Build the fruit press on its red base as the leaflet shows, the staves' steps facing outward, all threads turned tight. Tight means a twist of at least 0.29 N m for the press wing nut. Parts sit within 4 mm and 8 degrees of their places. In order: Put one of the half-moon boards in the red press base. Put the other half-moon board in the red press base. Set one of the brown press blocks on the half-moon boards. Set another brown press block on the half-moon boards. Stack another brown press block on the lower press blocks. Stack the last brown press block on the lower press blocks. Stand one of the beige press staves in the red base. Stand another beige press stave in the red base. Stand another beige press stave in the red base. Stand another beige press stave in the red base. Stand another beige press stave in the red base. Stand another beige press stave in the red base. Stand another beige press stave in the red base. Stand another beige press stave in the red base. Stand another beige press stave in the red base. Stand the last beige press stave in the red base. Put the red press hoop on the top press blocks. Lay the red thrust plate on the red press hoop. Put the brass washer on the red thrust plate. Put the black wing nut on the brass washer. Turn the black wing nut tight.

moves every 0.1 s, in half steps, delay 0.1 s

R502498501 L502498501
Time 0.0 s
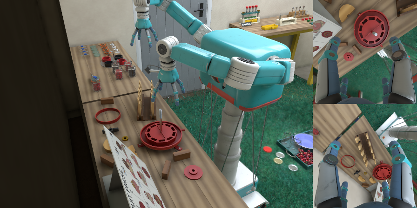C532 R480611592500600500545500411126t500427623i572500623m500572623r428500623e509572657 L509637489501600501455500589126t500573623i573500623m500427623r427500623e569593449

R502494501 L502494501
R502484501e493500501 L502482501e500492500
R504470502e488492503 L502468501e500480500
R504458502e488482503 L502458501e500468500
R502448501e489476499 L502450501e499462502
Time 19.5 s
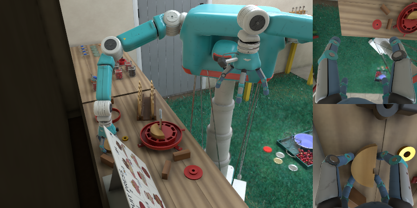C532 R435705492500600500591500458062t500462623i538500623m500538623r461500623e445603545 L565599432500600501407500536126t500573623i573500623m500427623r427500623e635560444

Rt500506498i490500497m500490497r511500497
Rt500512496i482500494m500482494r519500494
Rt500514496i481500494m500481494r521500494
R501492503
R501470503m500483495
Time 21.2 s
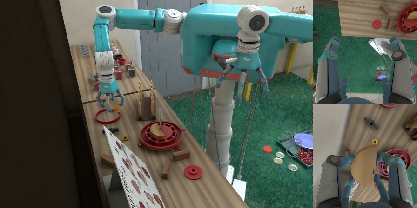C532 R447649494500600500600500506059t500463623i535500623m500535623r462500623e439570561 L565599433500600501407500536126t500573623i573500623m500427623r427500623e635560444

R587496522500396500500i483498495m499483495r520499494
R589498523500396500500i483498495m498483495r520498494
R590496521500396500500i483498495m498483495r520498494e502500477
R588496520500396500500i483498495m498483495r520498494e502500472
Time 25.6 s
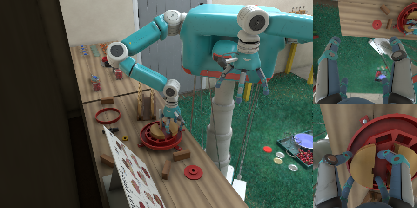C532 R512692507497600499409498541075t500456623i545500623m500544622r455500623e453605529 L565599432500600501407500536126t500573623i573500623m500427623r427500623e635560444

R496486500485500540500
R488486497482500542500
R481488493484500539500
R478490494489500532500
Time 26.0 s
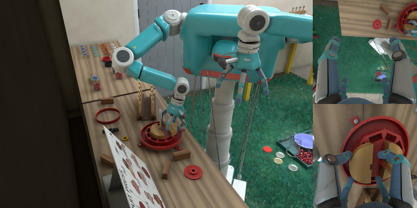C532 R510689506471595489412478543075t500455623i545500623m500544622r455500623e460609522 L565599432500600501407500536126t500573623i573500623m500427623r427500623e635560444

R480492495491500522500
R483496494493500514500
R487498496496500509500
R492498498
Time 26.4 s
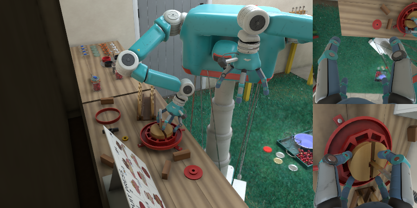C532 R505688504455587482417466545075t500455623i545500623m500544622r455500623e464611518 L565599432500600501407500536126t500573623i573500623m500427623r427500623e635560444

hold
hold
Ri500500501m500500501
R503494504i496500501m500496501r504500501
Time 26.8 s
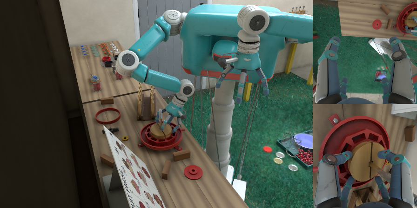C532 R504688504453587482418465545076t500455623i545500623m500544622r455500623e464611518 L565599432500600501407500536126t500573623i573500623m500427623r427500623e635560444

R518480509i488500500m500488500r501500500e513490482
R535462515i488500500m500488500e531474459
R543448516t500507500i493500499m500493499r508500499e539458446
R540444508504500497500t500518497i483500495m500483495r524500495e538448449
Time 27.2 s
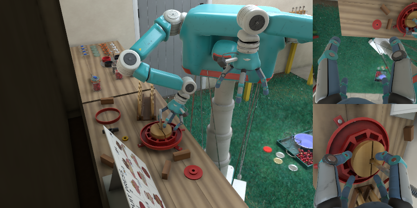C532 R508684505453587482418465545068t500455623i537500623m500537623r457500623e467608514 L564599432500600501407500536126t500573623i573500623m500427623r427500623e635560444

R529466481505502489500t500507500i498500500m500498500r507500500e516454472
R522494450508502479500t500504501i500500501r504500501
R519516420512502470500t500502501i498500501m500499501r502500501
R521526397515502460500t500512497i485500495m500485495r516500495
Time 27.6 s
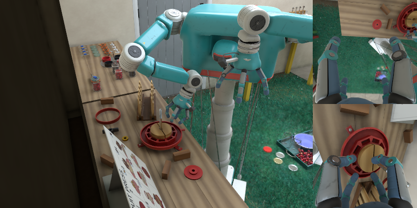C532 R515678501460591485415470544050t500466622i530500622m500529622r469500622e471599507 L565599432500600501407500536126t500573623i573500623m500427623r427500623e635560444

R523530387515504456500t500502500i498500500m500499500r503500500
R522528391514504458500i506500501m500506501r496500501
R518522413511502468500r490500503
R514514438507500477500m500507502
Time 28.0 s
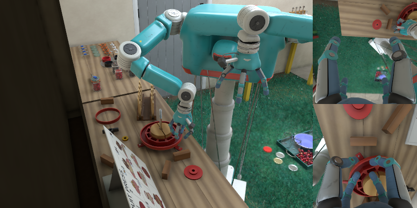C532 R520684478489599496411492545042t500470622i525500622m500525621r474500622e469599509 L565599432500600501407500536126t500573623i573500623m500427623r427500623e635560444

R508506470502500487500
R502500492500500496500
hold
hold
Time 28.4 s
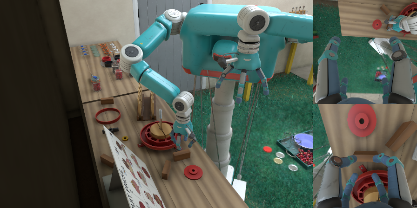C532 R522687469500600500411500545051t500468623i532500623m500532623r468500623e470601509 L565599432500600501407500536126t500573623i573500623m500427623r427500623e635560444

hold
hold
hold
R500498504
hold
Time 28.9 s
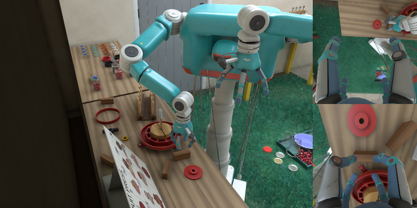C532 R522687470500600500411500545051t500468623i532500623m500533623r468500623e470601509 L565599432500600501407500536126t500573623i573500623m500427623r427500623e635560444

hold
hold
R497516501
R496536500500502500500
R496546500
